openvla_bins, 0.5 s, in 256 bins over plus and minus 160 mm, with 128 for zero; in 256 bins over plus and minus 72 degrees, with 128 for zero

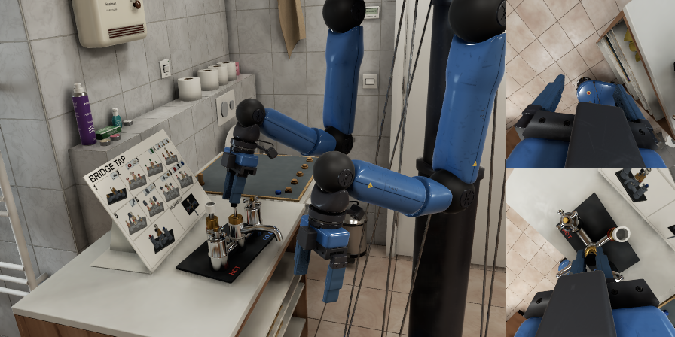R -56 74 1212, -22 96 16, -57 -26 78, 22. L 120 219 899, -11 96 27, -44 -29 85, 94. Base. Camera 1564, -7 -93 -36

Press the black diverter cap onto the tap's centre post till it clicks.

129 133 130 128 128 128 32 128 128 128 128 128 128 255 128 128 128
